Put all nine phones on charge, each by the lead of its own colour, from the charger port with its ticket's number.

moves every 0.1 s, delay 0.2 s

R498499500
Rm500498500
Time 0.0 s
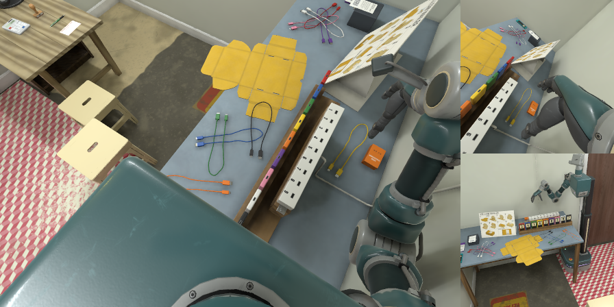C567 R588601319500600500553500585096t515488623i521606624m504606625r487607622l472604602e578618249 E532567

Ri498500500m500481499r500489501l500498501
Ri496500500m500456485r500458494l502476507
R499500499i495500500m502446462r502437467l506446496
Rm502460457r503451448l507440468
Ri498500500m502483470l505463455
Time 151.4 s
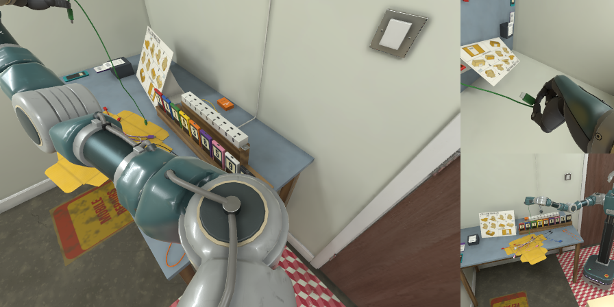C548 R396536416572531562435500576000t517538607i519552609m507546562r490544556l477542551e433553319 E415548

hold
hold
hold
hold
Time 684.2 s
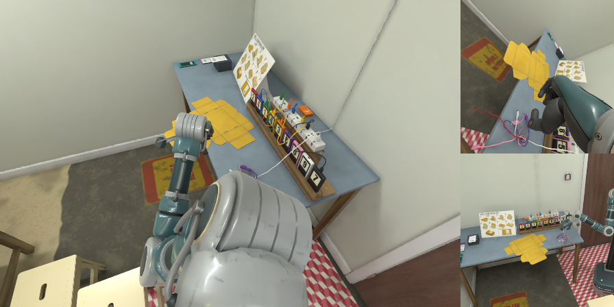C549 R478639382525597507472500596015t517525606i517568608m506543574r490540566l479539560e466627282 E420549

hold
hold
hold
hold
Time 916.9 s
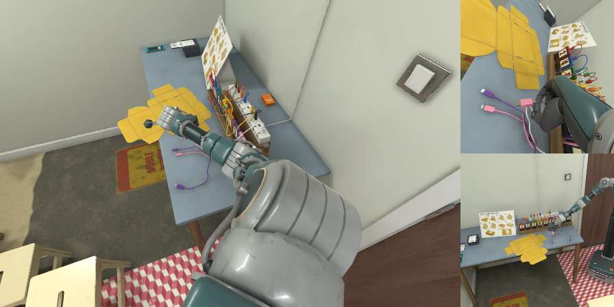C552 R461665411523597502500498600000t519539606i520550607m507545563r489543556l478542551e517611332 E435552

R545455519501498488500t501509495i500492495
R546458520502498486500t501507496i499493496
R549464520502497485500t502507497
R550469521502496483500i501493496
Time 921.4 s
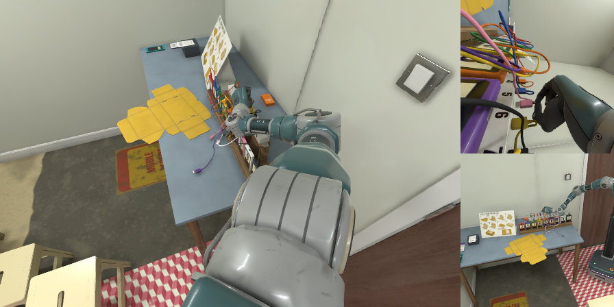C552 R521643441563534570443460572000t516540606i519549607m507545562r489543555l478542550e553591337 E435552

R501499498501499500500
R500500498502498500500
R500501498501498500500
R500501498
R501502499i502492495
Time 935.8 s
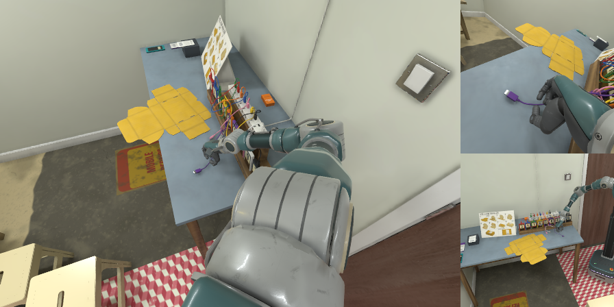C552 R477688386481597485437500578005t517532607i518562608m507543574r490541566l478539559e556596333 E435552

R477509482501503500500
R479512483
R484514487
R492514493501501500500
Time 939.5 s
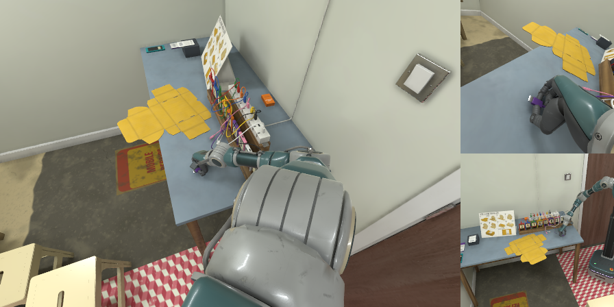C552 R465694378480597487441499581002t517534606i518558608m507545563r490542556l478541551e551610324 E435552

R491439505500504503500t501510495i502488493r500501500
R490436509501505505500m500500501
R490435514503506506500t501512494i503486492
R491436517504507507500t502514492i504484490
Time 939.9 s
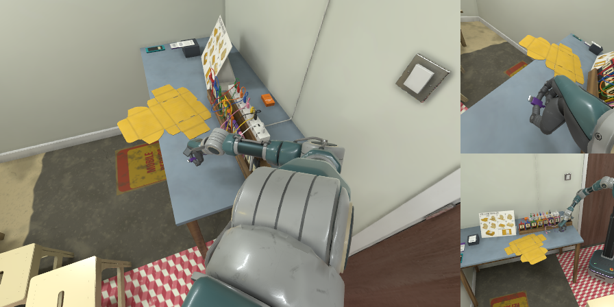C552 R461669379477597488444497583003t518534606i518558608m507545562r490543555l478542550e558602327 E435552

R491437519504508507500t501510495i502488493
R490438519504509508500i503487493
R489438520504509508500t501509496i502489494e495493509
R489438519504508509500e493491511
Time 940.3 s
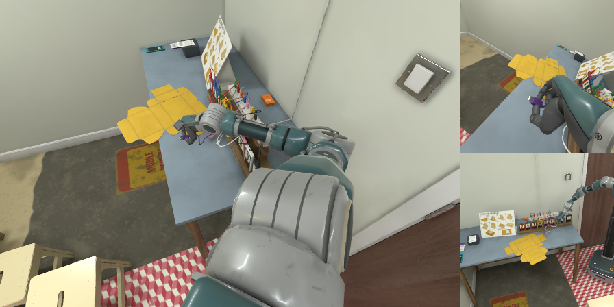C552 R457643387466594496454487588003t518534606i518558608m507546562r490543556l478542550e559598329 E435552

R488437518503507510500e491490513
R487437516502507510500e489491514
R486437515502507510500e487489515
R485437513501506511500e485487516
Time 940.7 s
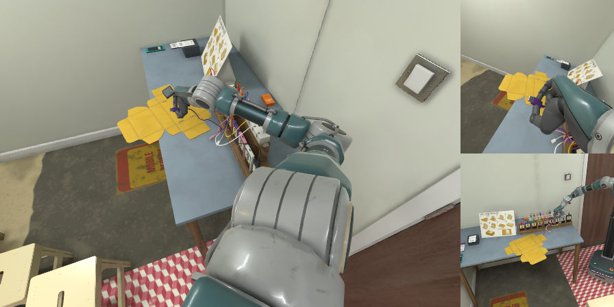C552 R452617396454589505467478592003t518533606i518558608m507546562r490543556l478542550e555594334 E435552

R485439511500505512500e486486515
R486444509500504512500e486485515
R487448508500504511500
R488456506500503510500
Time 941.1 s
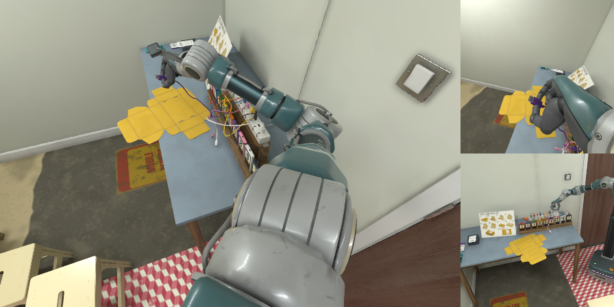C552 R445591401441580509479474594003t518533606i518558608m507546562r490543556l478542550e549589341 E435552

R490463504499502508500t501511494i503487492
R493472503499502506500t501513493i503485491
R495479502500502504500t502515492i504483489
R497489500t502517491i504482488
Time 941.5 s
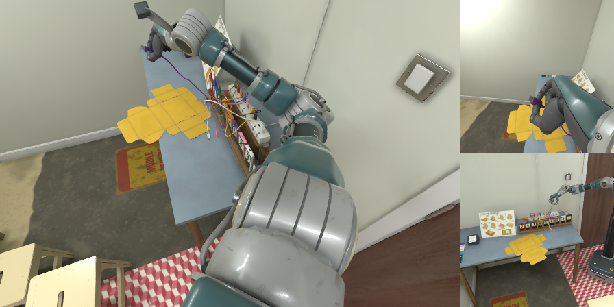C552 R440575404432573511485472595003t518533606i518558608m507546562r490543556l478542550e545584344 E435552

R499495498501500501500t502519489i504480486
Rt503520488i505479485
R501499498
hold
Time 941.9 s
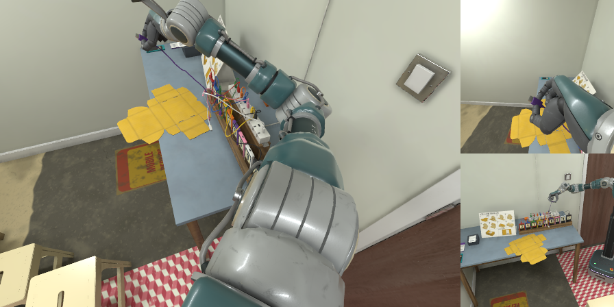C552 R439570405430570512488472595003t518534606i518558608m507546562r490543556l478542550e544582345 E435552

hold
hold
hold
hold
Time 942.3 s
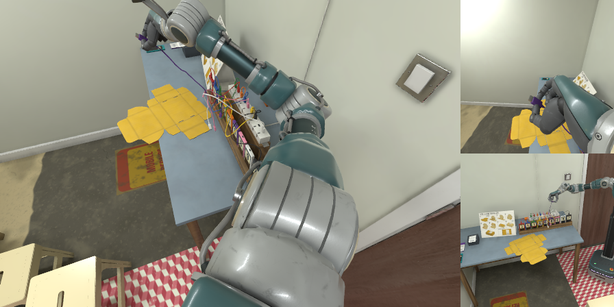C552 R439570405430570512488472595003t519534606i518558608m507546562r490543556l478542550e544582345 E435552

hold
hold
R494494495499500500500e499490504
R488488493
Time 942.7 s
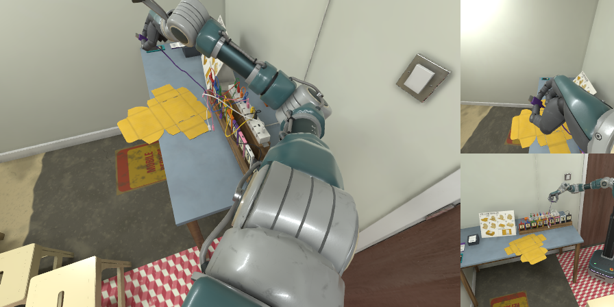C552 R439570405430570512488472595003t519534606i518558608m507546562r490543556l478542550e544582345 E435552

R486484492500499500500
R486485492t502519489
R487484492
R486484492
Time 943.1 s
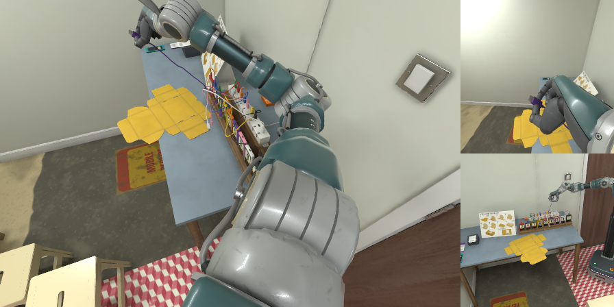C552 R434566403430570511487472595003t519534606i518558608m507546562r490543556l478542550e541576348 E435552

R486484492499499499500
R485485492
R485485492
R485485491
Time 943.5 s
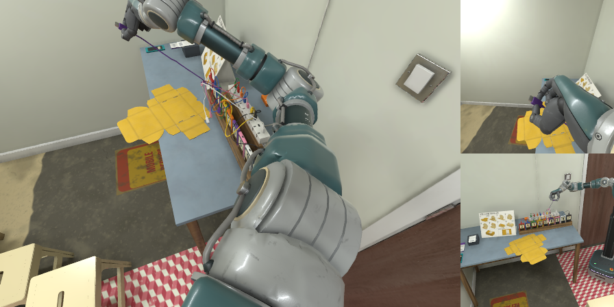C552 R428560401430571510487474595003t518534606i518558608m507546562r490543556l478542550e534574351 E435552

R485483491500499500500
R485482490
R484481489
R483481489
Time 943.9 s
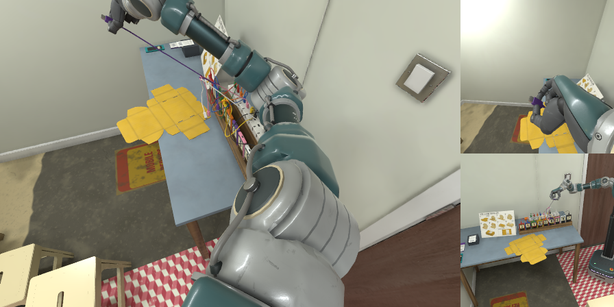C552 R423555398431571509486474596002t516534606i518558608m507546562r490543556l478542550e525574351 E435552

R488488492
Rt503516491i503486491
Rt500497503i499502504m499498512r500497510l501497509
Rt500501503i499500503
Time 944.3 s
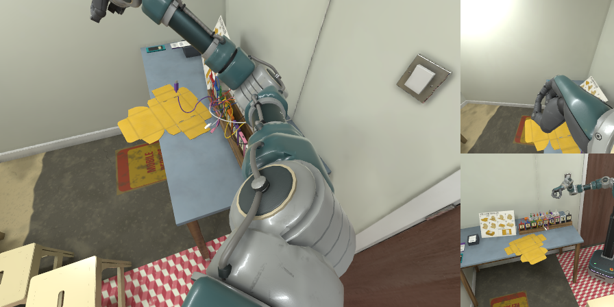C552 R418549396430571509485474595000t518539603i520550604m507546562r490543556l478542550e519574353 E435552

Rt500503502r500498508
hold
Rt501503498i501496498m500500499r500500499l500500499
R500499497t501502498i501496498m500500497r500500497l500500498
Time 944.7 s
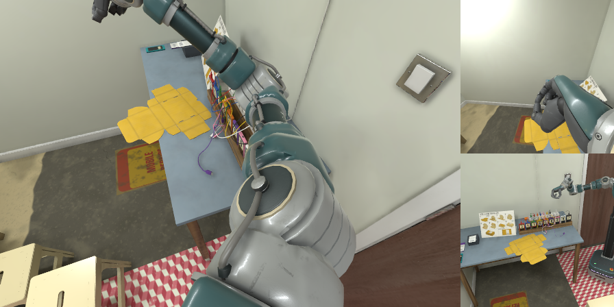C552 R418550397430571509486474596000t517539607i519552608m506543573r490540565l479539559e519574352 E435552

Rl500500497
Rm500500498r500500498
R503507500501500496500t501500499i500500499l501500499
R505518501501500492500t500496500i499506499m500500502r500500502l501500502
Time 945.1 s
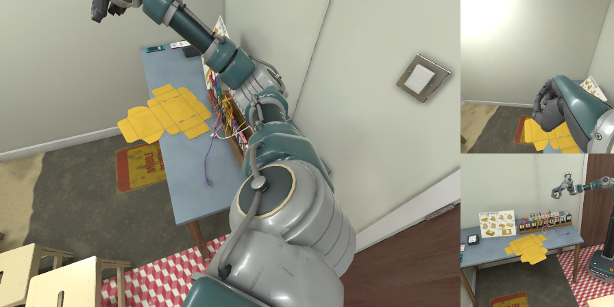C552 R418550397430571509486474596000t517540606i520551608m506543571r490540563l478539557e519574352 E435552

R508530503502500487500t500492501i498511500l500500502
R511538504502500483500t500492501i498511500
R513544505502501480500t500495500m500500502r500500502l500500502
R514549505502502478500
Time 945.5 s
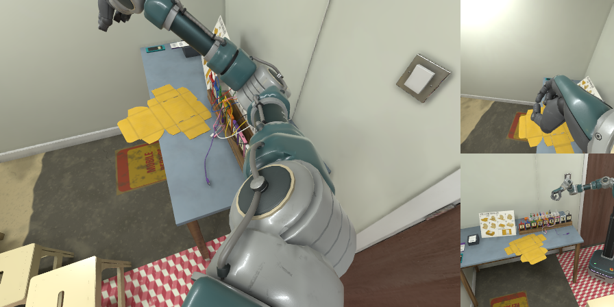C552 R421559398441580510482474595002t517534607i518559607m506543573r490540564l479539558e522574352 E435552

R515552505502501476500
R516553505501501476500
R518553505501501477500
R519553504501500478500
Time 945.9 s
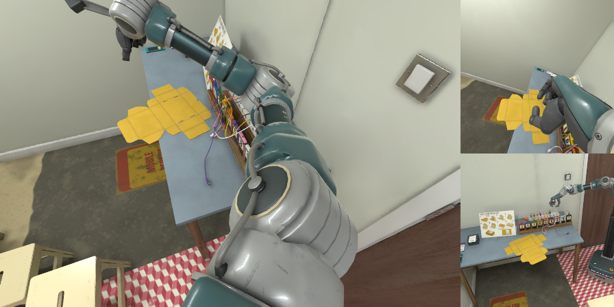C552 R428581401469594514476478595007t517531606i518564607m506543574r490540566l479539560e523576352 E435552

R520553503501498480500e504503499
R522554502500498480500
R524553502501497481500
R524553501501496482500
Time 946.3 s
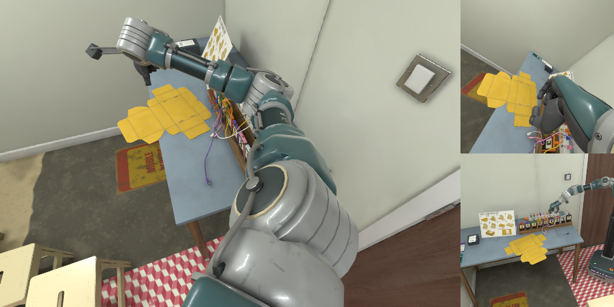C552 R437604404499599515469485594007t517531606i518564607m506543574r490540566l479539560e524578351 E435552

R526553500502495483500
R527553499502495484500
R526551499502495485500
R524547500502495486500
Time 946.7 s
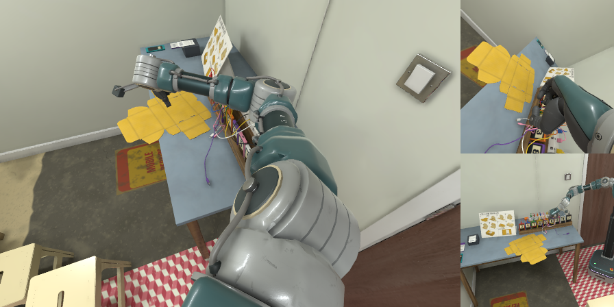C552 R448626405523596518461493592007t517531606i518564607m506543574r490540566l479539560e527581350 E435552

R521541499502496488500
R518536499502497490500
R515529498502497492500
R512522499502498493500
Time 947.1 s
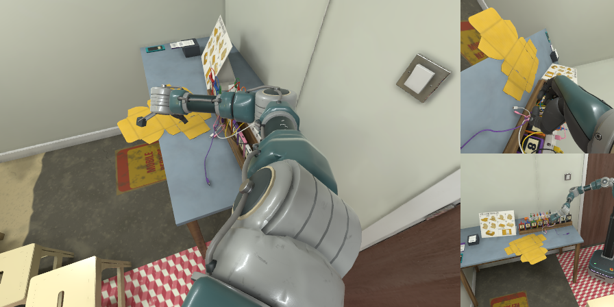C552 R458645406540589522455498589007t517531606i518564607m506543574r490540566l479539560e528586348 E435552

R508513499502499496500
hold
hold
hold
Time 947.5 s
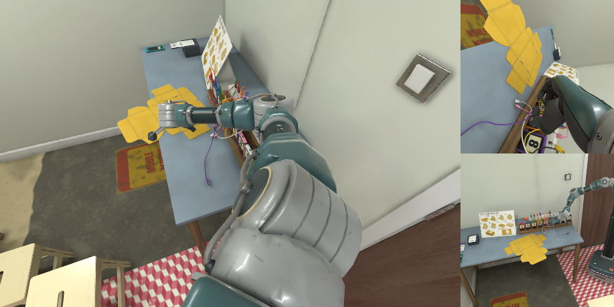C552 R462653406547585525452500588007t517531606i518564607m506543574r490540566l479539560e528588347 E435552

hold
hold
hold
R501499499
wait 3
R500499499
Re499507497
Re500515493
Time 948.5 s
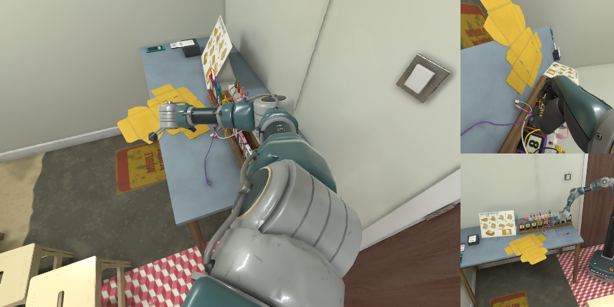C552 R462653406546585526452500588007t517531606i518564607m506543574r490540566l479539560e528588347 E435552

Re501520489
Re500521488
Re498522487
Re497523486
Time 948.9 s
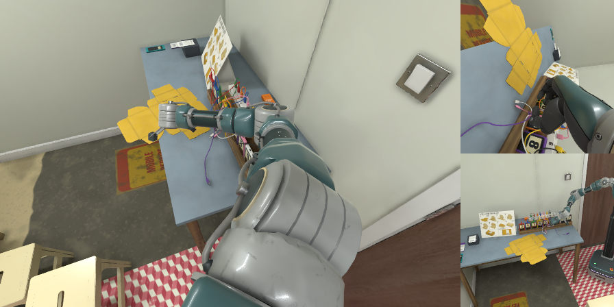C552 R462653406546585525452500588007t517531606i518564607m506543574r490540566l479539560e528595343 E435552

Re496523485
Re496519487
hold
hold
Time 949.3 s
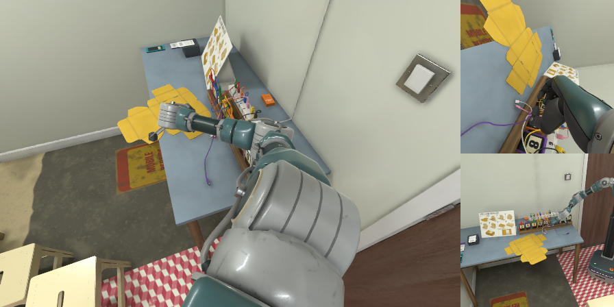C552 R462653407546585525452500588007t517531606i518564607m506543574r490540566l479539560e527604338 E435552

hold
hold
R502501497497497505500t500498500i500502500
R504502495493493511500
R507504493490489516500t500498500i500501500
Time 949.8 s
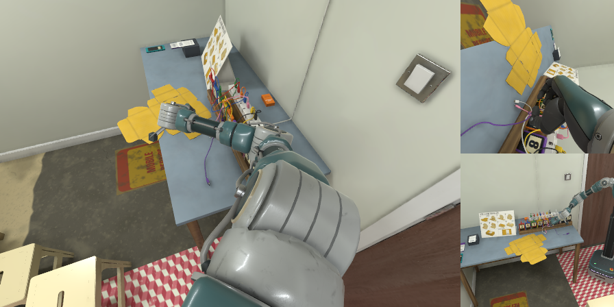C552 R462654406544586525451500587008t517531606i518564607m506543574r490540566l479539560e529604337 E435552

R509507490488485519500
R510513485485480519500
R510517481484477518500
R510520479485475515500
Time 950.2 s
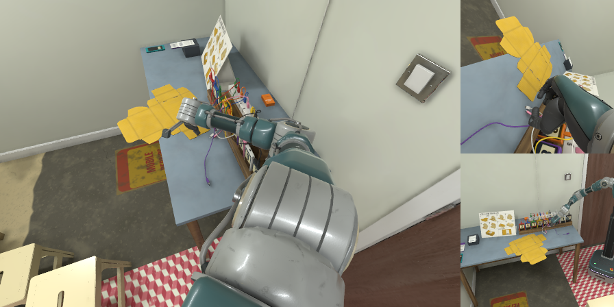C552 R464657403521596517437500577010t517529606i518565607m506543574r490540566l479539560e540600337 E435552

R510521478487475511500e515488500
R510522478489475507500e505499498
R509522479490473505500e495512495
R507520480491471504500
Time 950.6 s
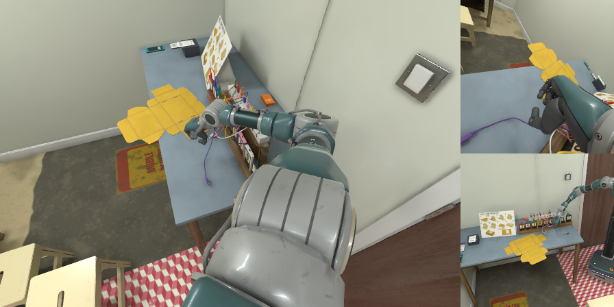C552 R467666394501600500413501550010t517529606i518565607m506543574r490540566l479539560e551593337 E435552

R505519480492467503500
R504517480494465502500
R504517481495466501500
R504518483497470500500
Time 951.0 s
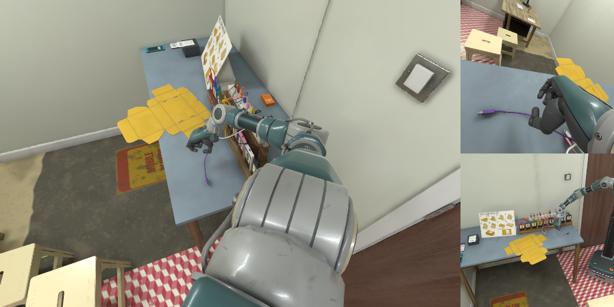C552 R470675385500599486400500502010t517529606i518565607m506543574r490540566l479539560e544601335 E435552

R504519485499475500500
R504520487500481500500
R505520489500488500500
R504516491
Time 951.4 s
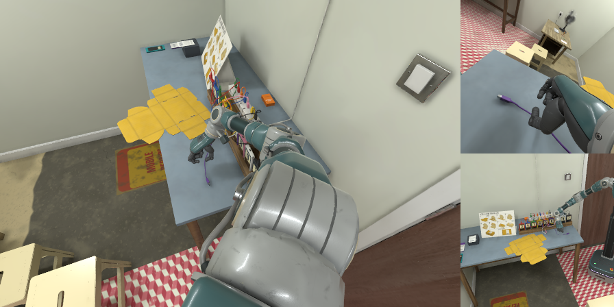C552 R472684379505599484406499466010t517529606i518565607m506543574r490540566l479539560e532605336 E435552

R502508494
hold
hold
R504502488500499499500t500497500i500502500
